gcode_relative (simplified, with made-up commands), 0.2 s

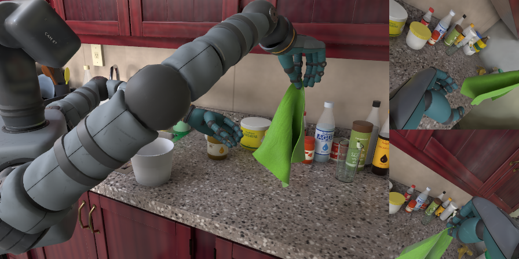R 626 -28 1307, 39 17 -90, 83 35 43, 0, tips 13 38 125, 22 48 125, 4 49 126, -12 46 122, -27 49 110. L 528 106 1133, 30 -91 -28, -88 -37 29, 40, tips 15 -20 124, 21 -74 125, 4 -74 125, -13 -75 122, -28 -77 109. Camera 207 -602 1448, 27 89 -36, 96 -29 0

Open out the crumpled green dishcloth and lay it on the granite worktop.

T2 G91 G1 X5.7 Y-5.1 Z-5.5 A-7.2 B3.2 C1.1 S39.8
